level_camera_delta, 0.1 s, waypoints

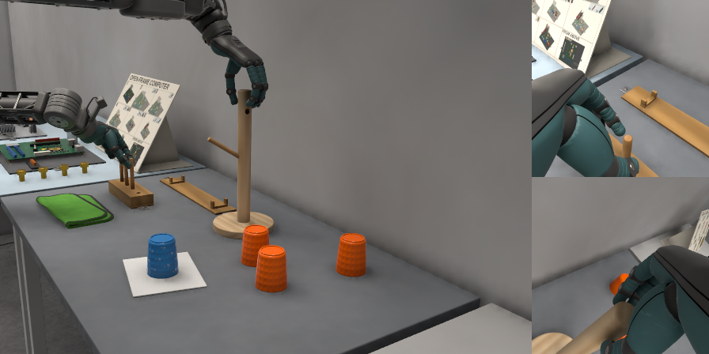R -41 165 1198, 1 100 1, 86 0 -51, 39, tips 15 20 124, 21 73 125, 4 73 125, -12 74 121. L -346 356 1386, 57 82 4, 6 0 -100, 16, tips 15 -25 124, 15 -68 126, 6 -43 74, -10 -41 66. Base. Camera 1262, 1 27 96, 100 -2 0

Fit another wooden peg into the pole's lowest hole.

R500500500500500500499t501499500i500500500m500500500r500500500 L500500500500501499498t500497500i500503500m500501500r500500500 B500500500
